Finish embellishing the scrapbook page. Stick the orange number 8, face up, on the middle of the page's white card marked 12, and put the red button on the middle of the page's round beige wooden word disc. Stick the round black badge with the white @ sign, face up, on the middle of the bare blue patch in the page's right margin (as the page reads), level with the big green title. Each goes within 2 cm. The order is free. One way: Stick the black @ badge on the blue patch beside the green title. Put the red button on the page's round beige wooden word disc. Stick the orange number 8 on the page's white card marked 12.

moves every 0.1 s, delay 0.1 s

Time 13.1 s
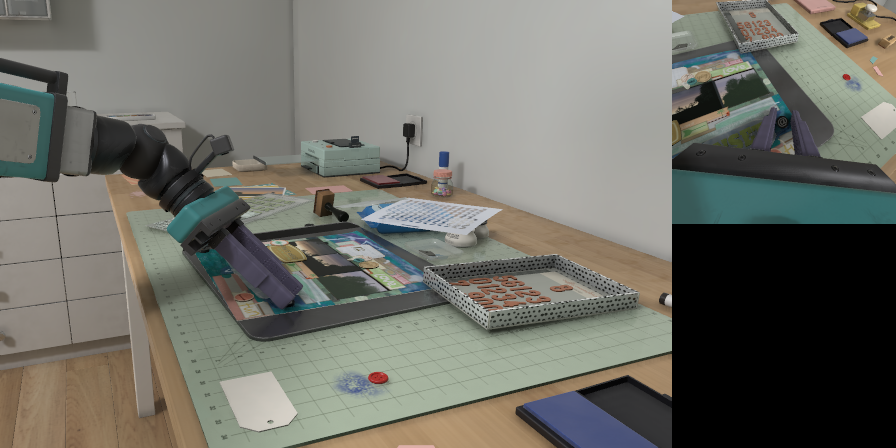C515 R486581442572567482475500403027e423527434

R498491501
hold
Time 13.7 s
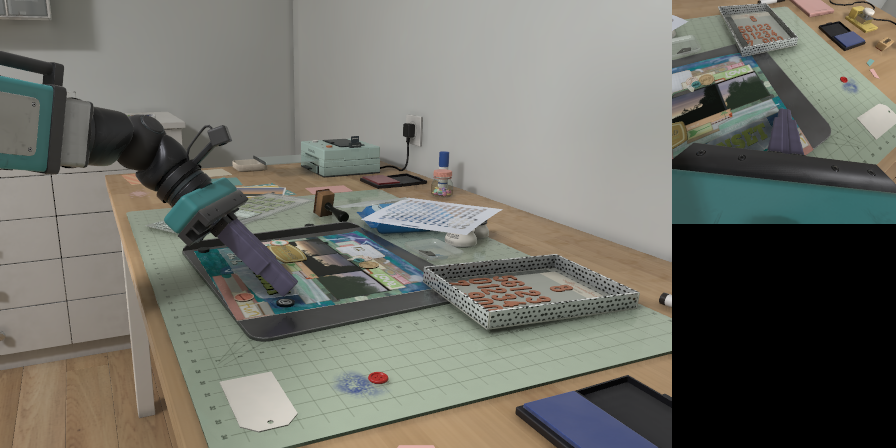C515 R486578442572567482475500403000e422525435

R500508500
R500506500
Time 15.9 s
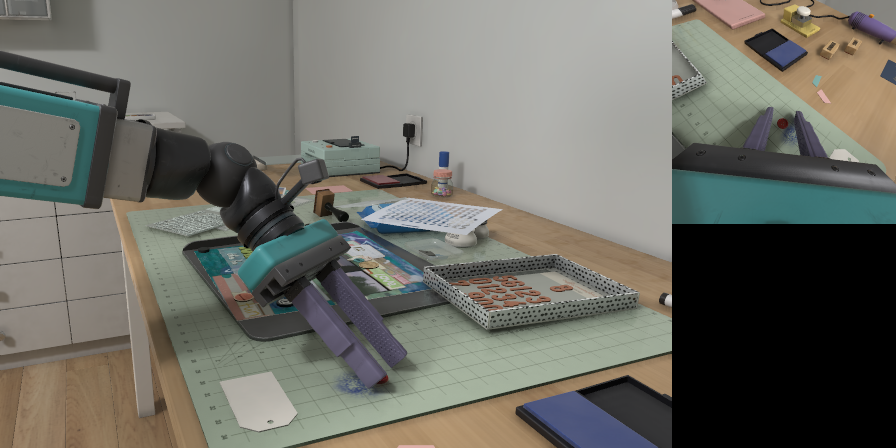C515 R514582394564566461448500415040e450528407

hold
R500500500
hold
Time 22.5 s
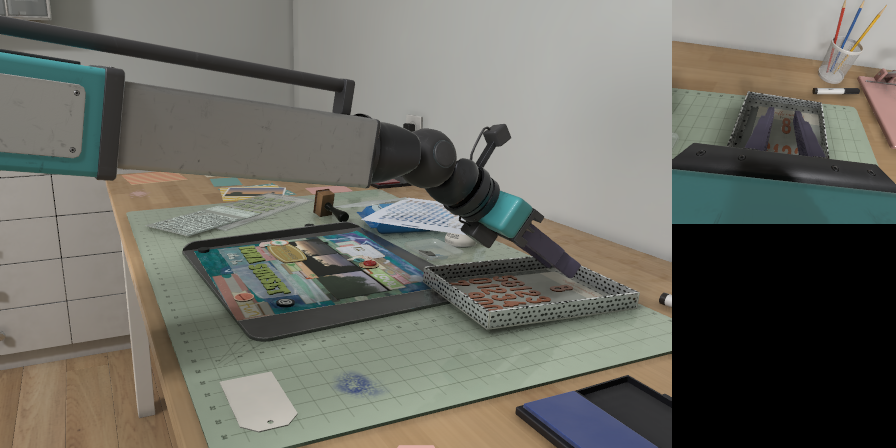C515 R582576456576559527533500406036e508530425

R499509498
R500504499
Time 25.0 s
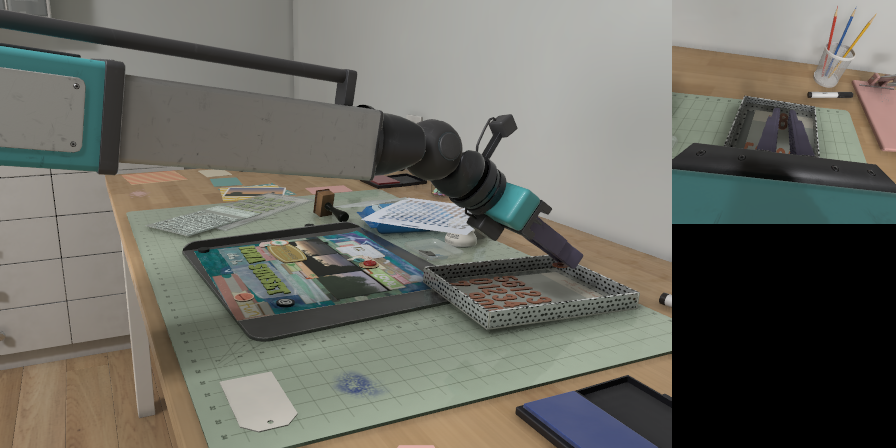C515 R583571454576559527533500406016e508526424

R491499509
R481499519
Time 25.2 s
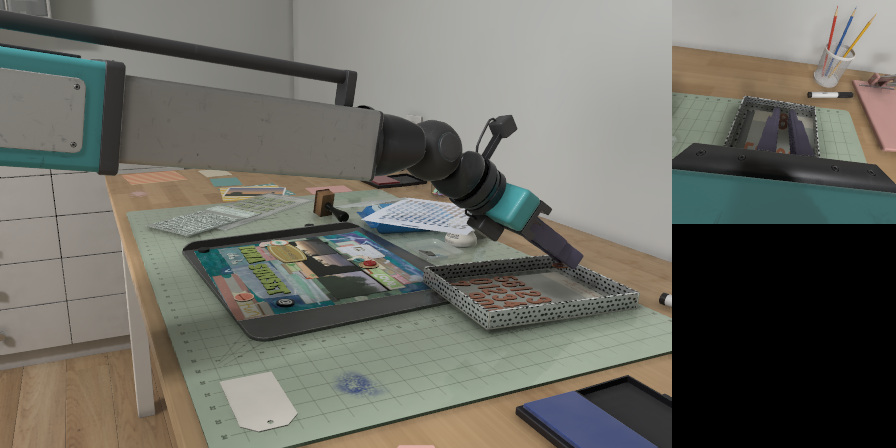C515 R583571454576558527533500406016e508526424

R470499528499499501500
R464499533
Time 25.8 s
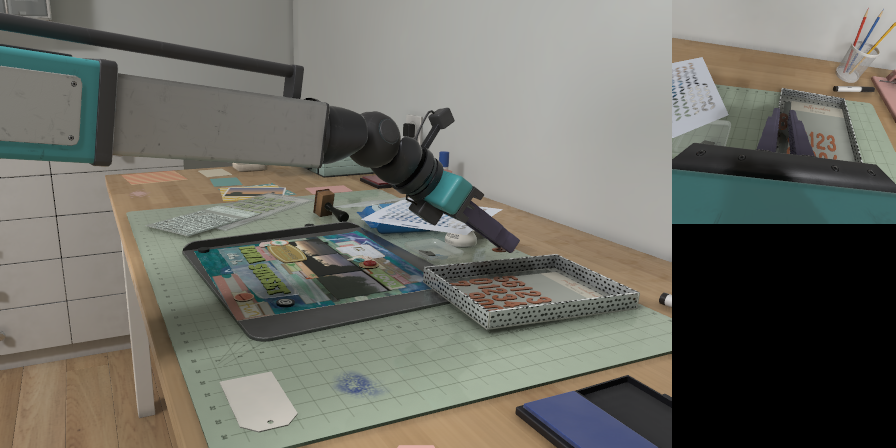C515 R563571472576559527534500406016e490525438

R457499530500499501500
R456499529500498501500
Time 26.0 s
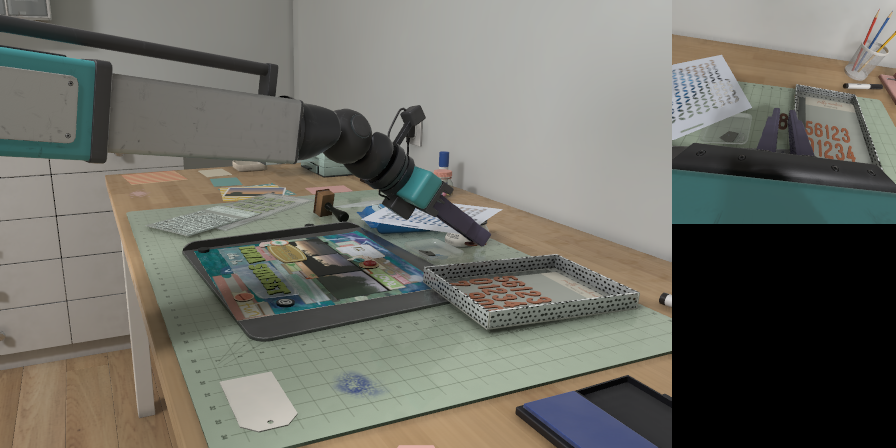C515 R554570479575559528535500406016e482525443

R455499527
R454499525
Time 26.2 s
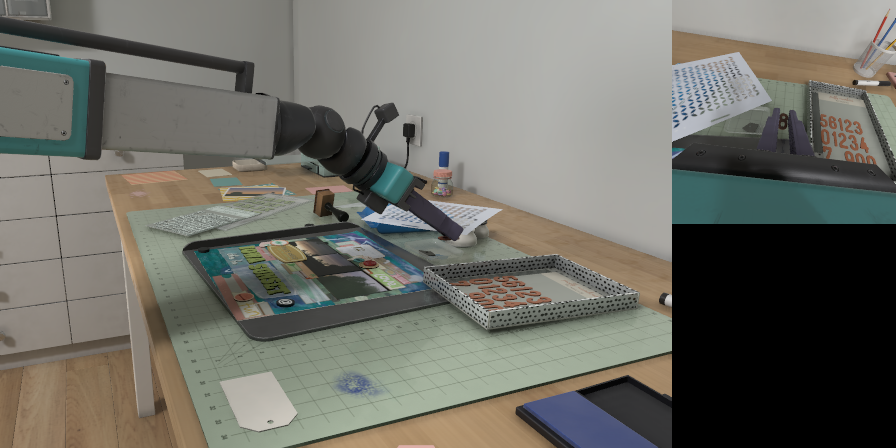C515 R545570485575560529536500407016e475524448

R453501524500499501500
R453505522
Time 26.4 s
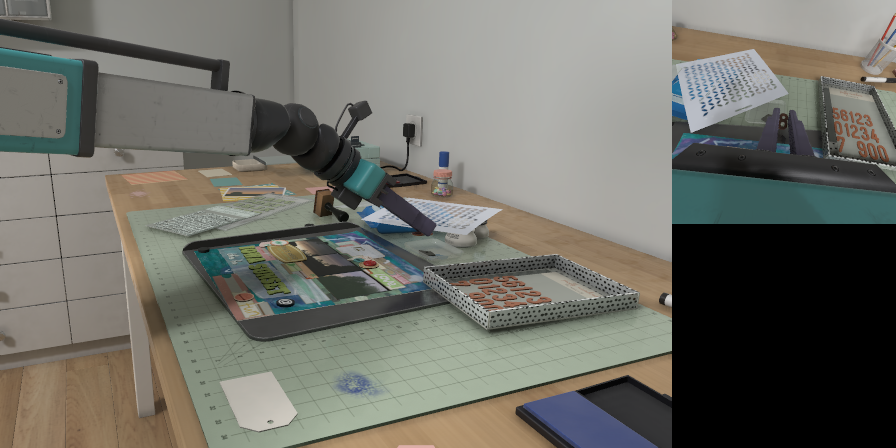C515 R536570490575560529536500407016e466524452

R456512517500499501500
R463519512500499500500
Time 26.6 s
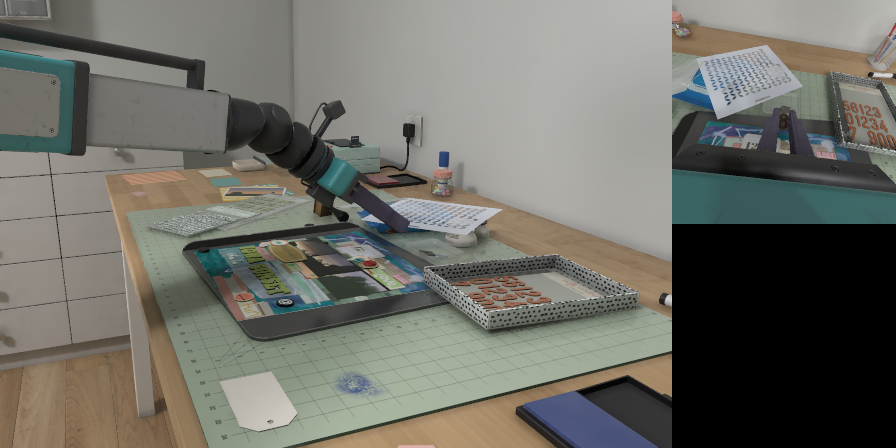C515 R526571495574560529537500407016e458524456

R476521506500499500500
R487519501
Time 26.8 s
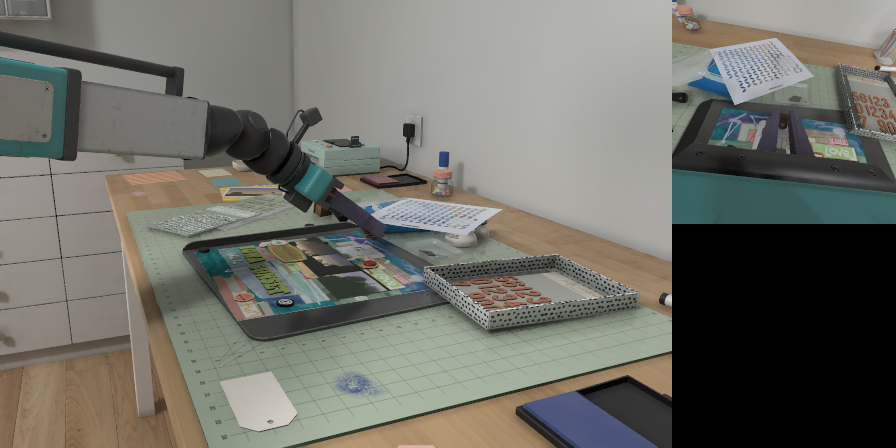C515 R517574498574560530537500407016e450527457

R495513499
R499507499500500500510
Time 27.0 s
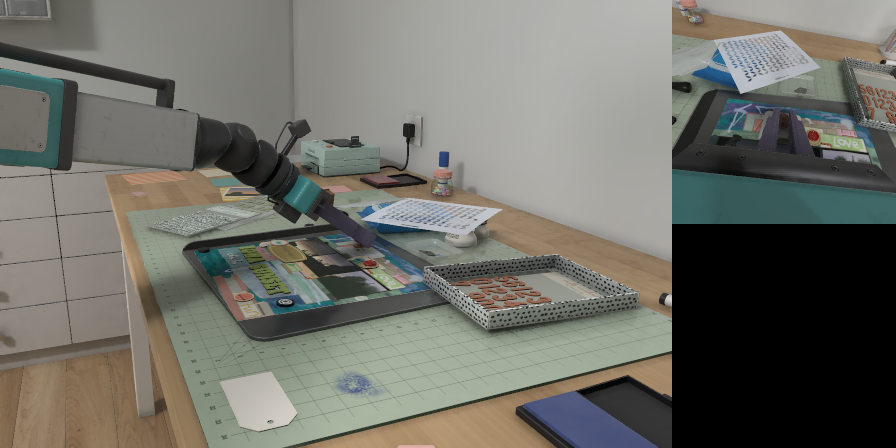C515 R514579498574560530538500407016e448531457

R501502500500500500506
hold
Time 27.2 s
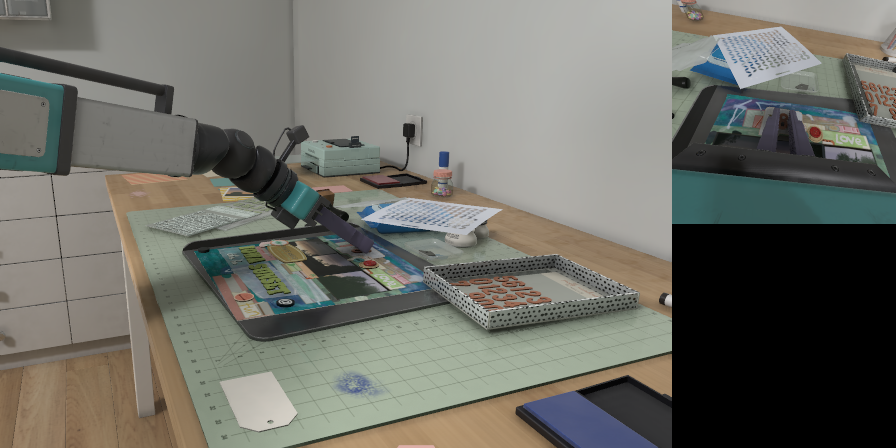C515 R514580498574560530538500407016e448532457

hold
R500500500
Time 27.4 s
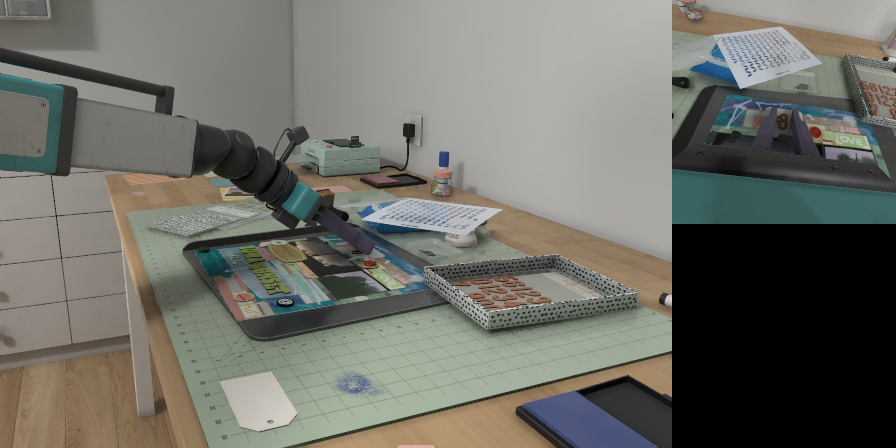C515 R514580498574560530538500407026e448532457

hold
hold
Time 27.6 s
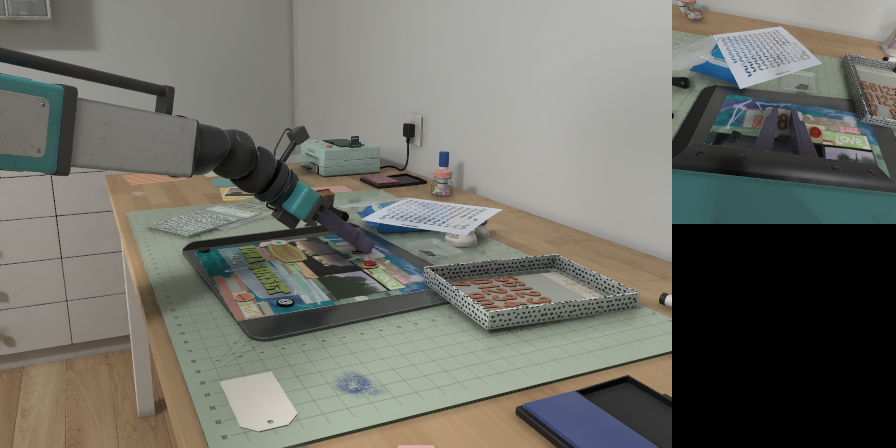C515 R514580498574560530538500407022e448532457

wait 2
R499494500
R499490500500500500477
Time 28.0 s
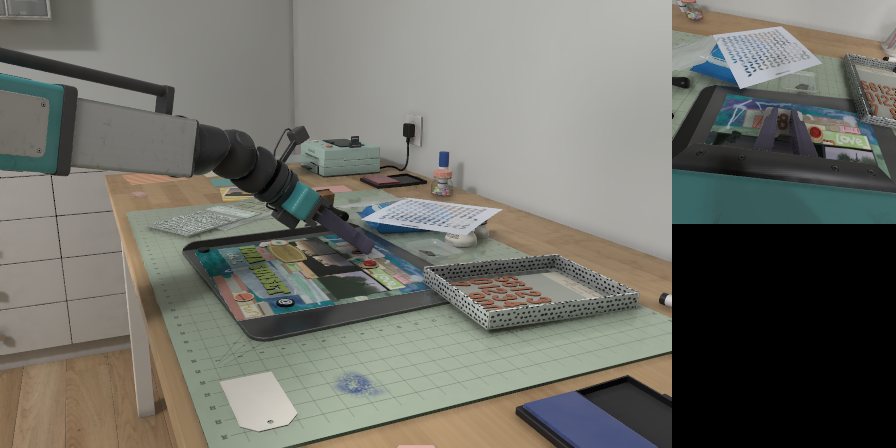C515 R514580498574560530538500407022e448532457

R499492499
hold
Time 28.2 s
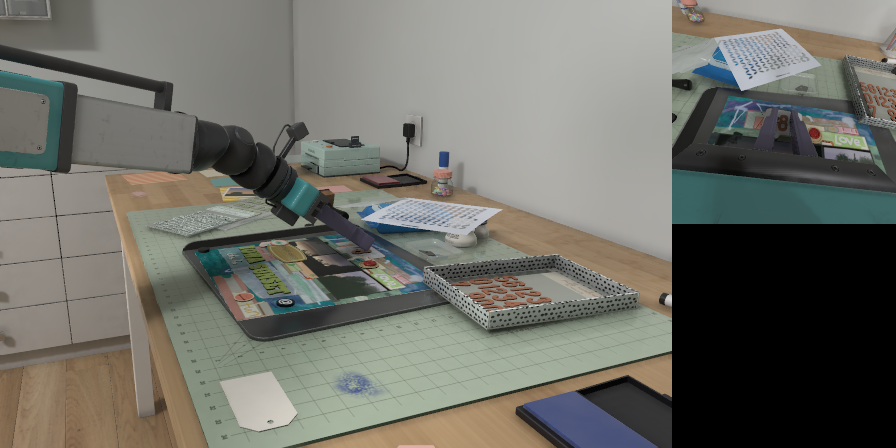C515 R514578498574560530538500407022e447531457

hold
hold
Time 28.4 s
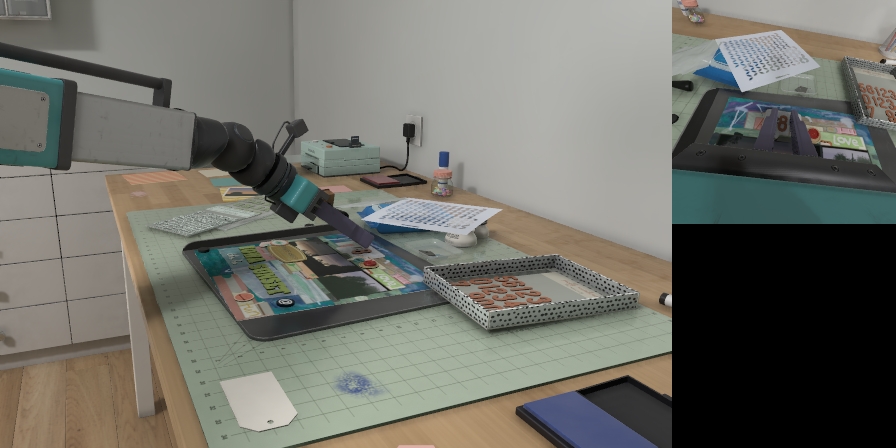C515 R514578498574560530538500407022e447530457

hold
hold
hold
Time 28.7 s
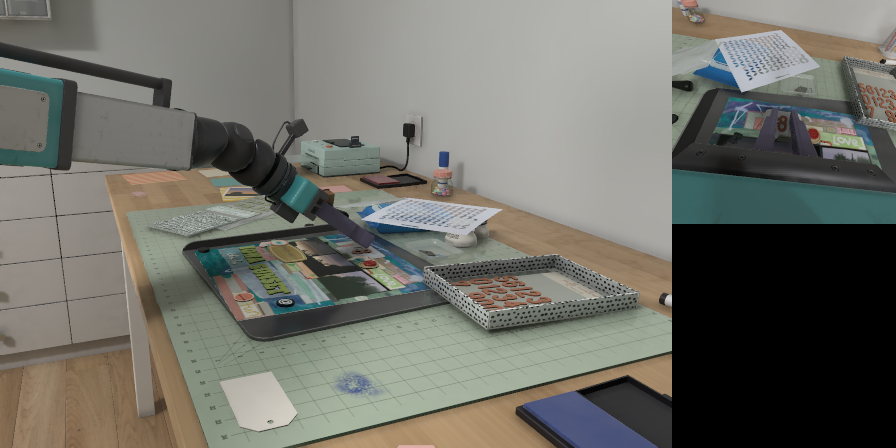C515 R514578498574560530538500407012e447530457

hold
R500504500
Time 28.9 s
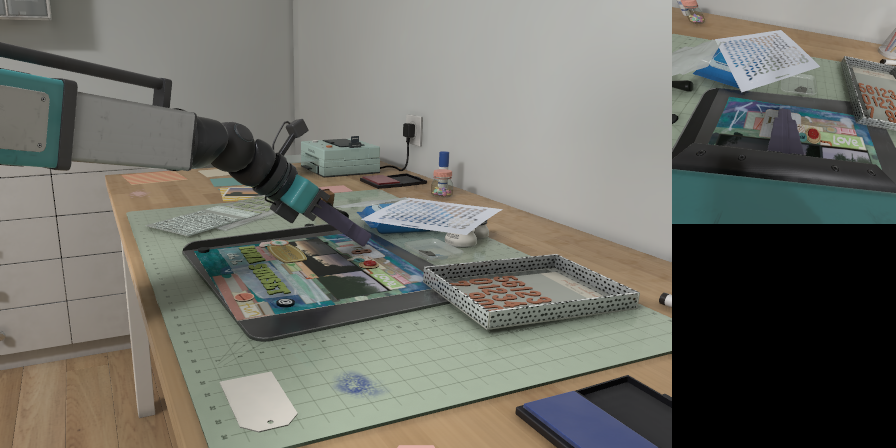C515 R514578498574560530538500407000e447530457

R500508500
R500508500
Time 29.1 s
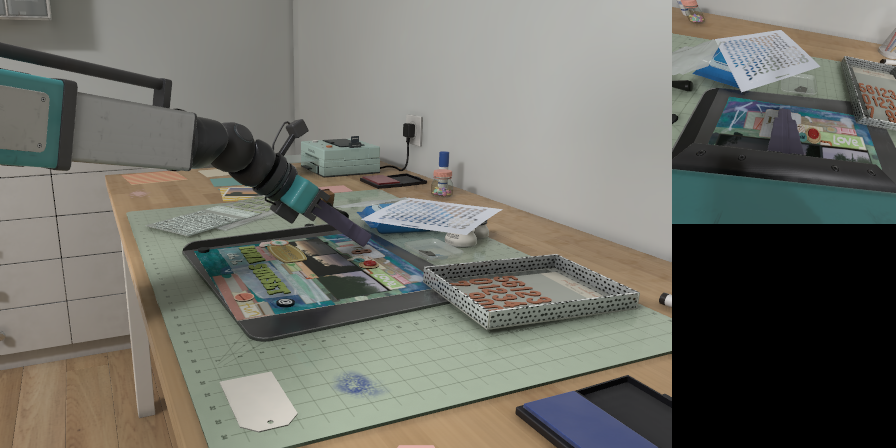C515 R514578498574560530538500407000e447531457

R500506500
hold
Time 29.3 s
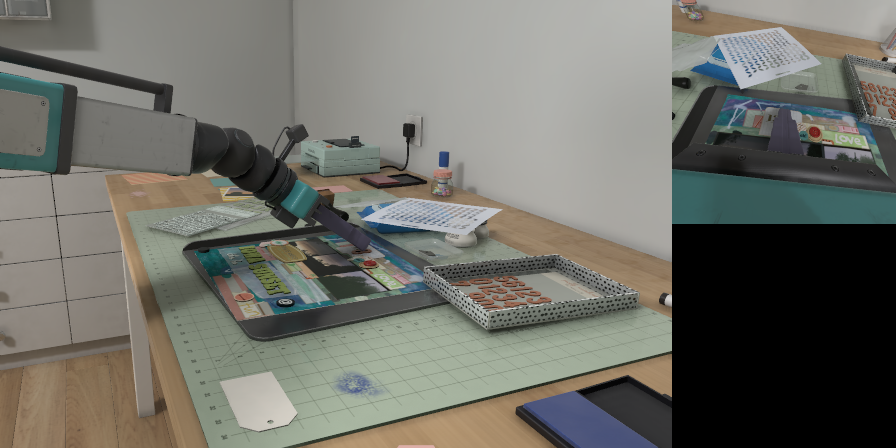C515 R514580498574560530538500407000e447532457

R500503500
hold
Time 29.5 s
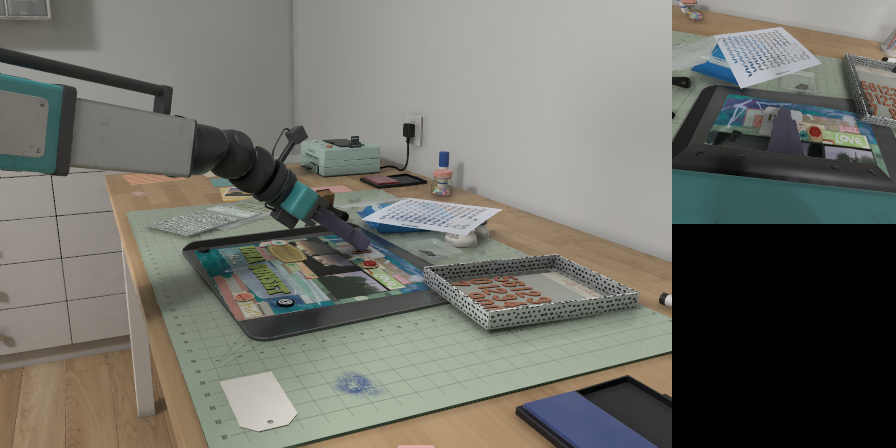C515 R514580498574560530538500407000e447532457

hold
R500493500
R498481499
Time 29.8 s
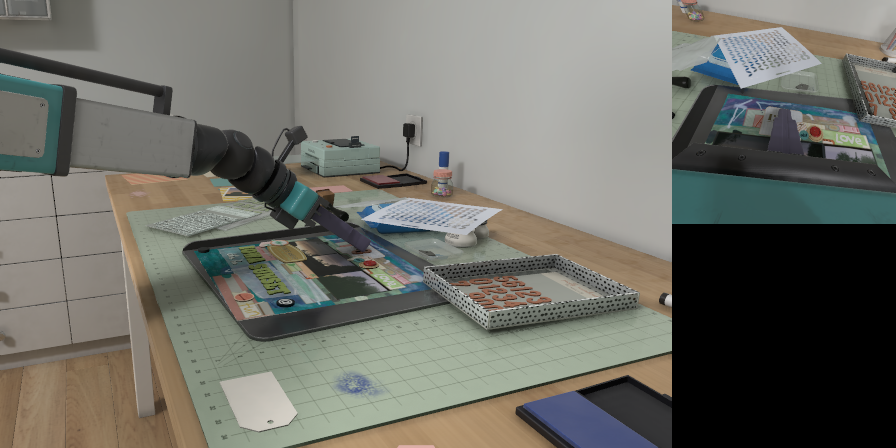C515 R514580498574560530538500407000e447533457

R493469498
R487463495500500501540
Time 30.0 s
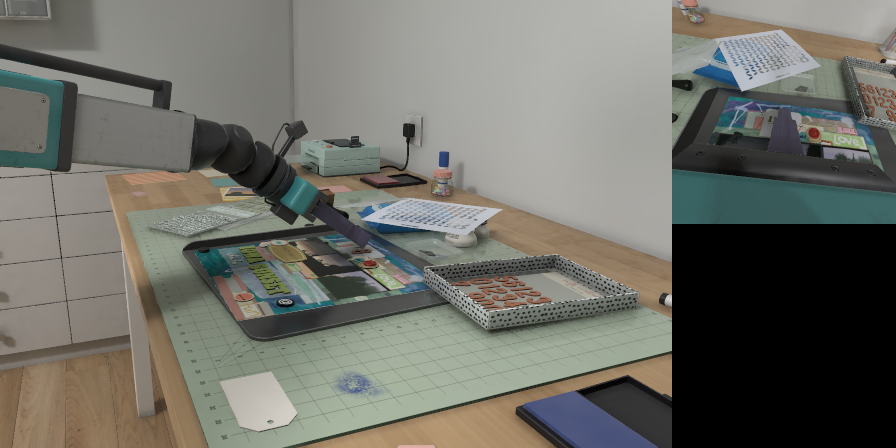C515 R513577498574560530538500407000e447529457

R483461493500500500540
R481461491500500500540
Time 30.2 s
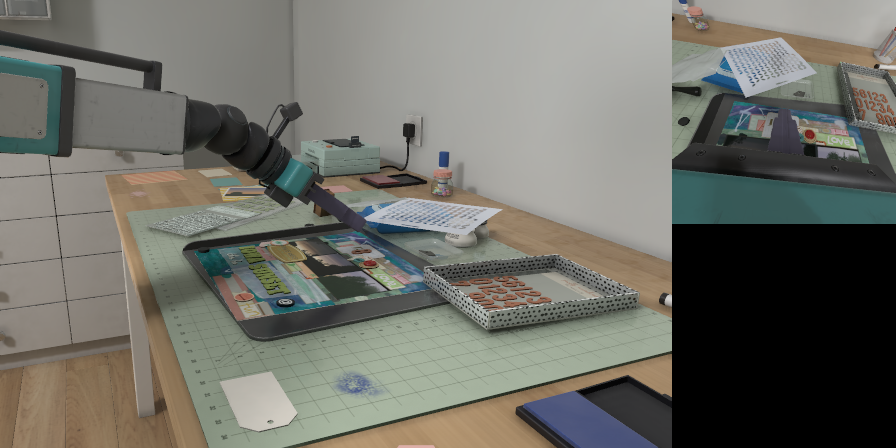C515 R511569497574561530538500407000e445523456

R481466491500500500540
R483472493500500500540
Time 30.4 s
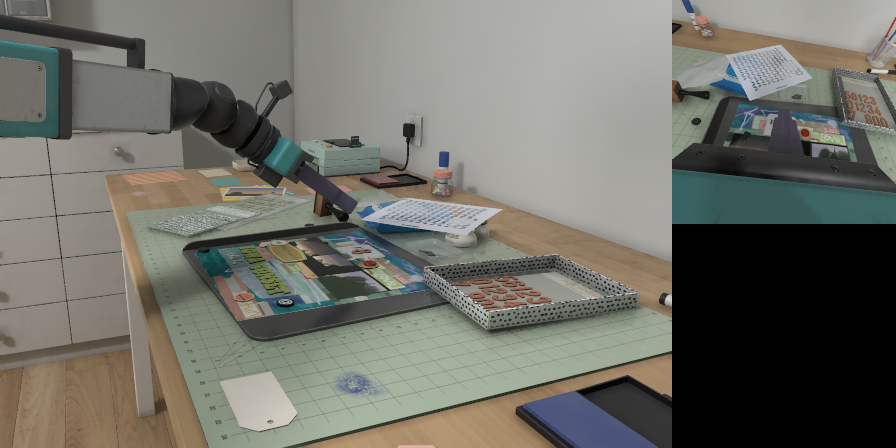C515 R507561495574561530538500407000e441516454

R490484496500500500540
R497494498500500500540
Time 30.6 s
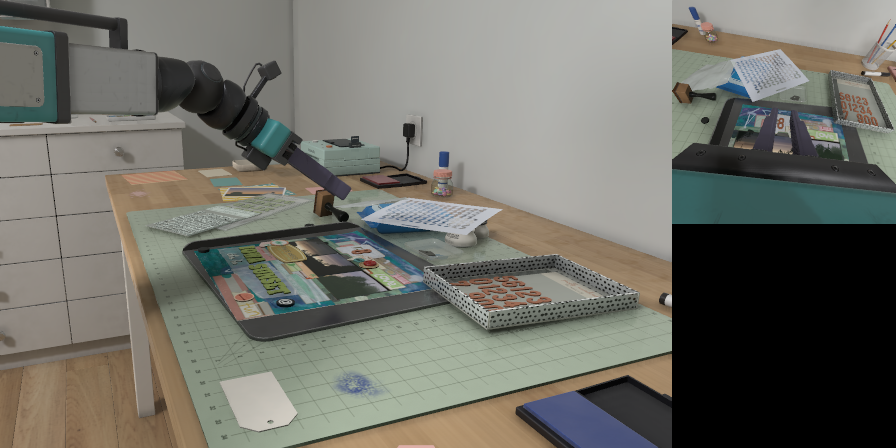C515 R503555493574561530538500407034e437510452

R501499500500500500528
R501500500
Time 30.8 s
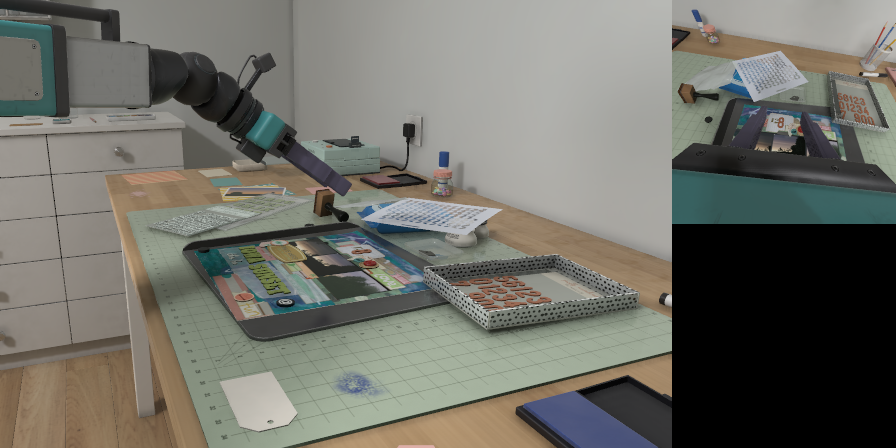C515 R502553493573561530538500408073e436509451

hold
hold
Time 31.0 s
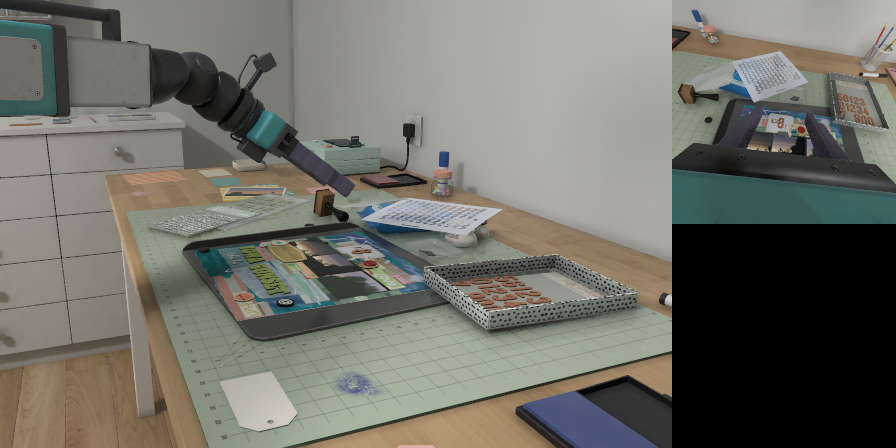C515 R502553493573561530538500408080e436509451

hold
hold
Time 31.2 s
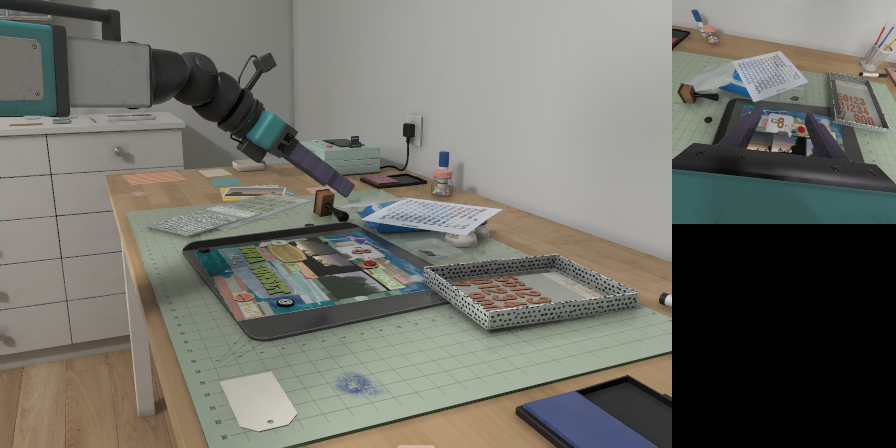C515 R502553493573561530538500408080e436509451

hold
hold
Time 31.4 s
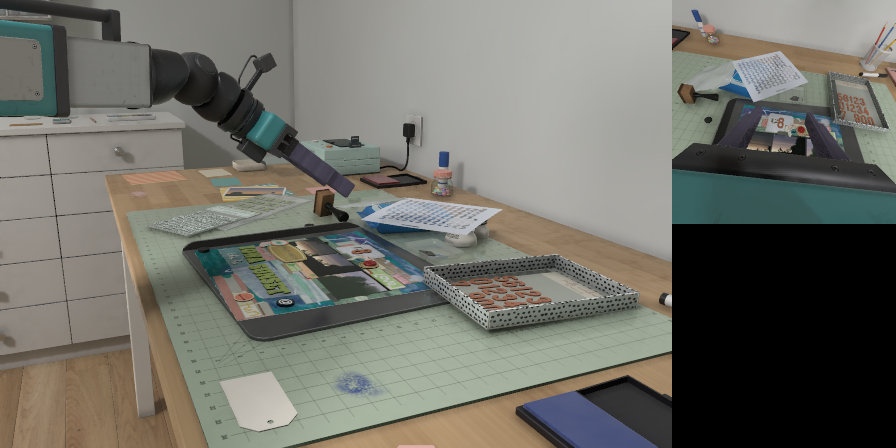C515 R502553493573561530538500408080e436509451

hold
hold
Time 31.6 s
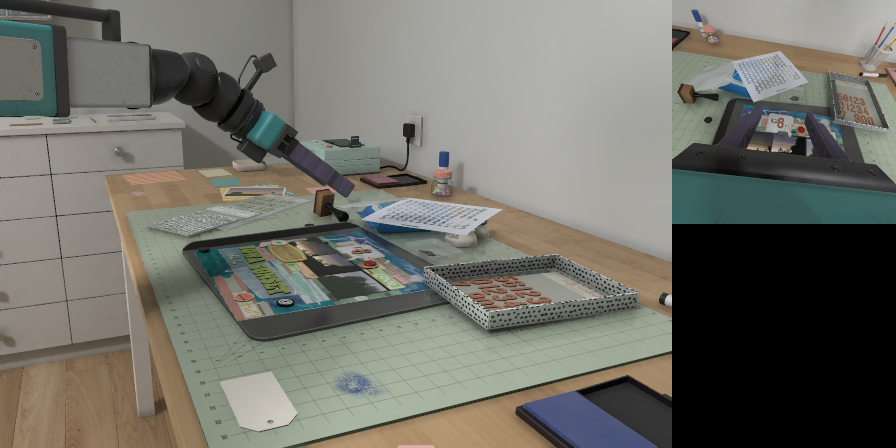C515 R502553493573561530538500408080e436509451

done
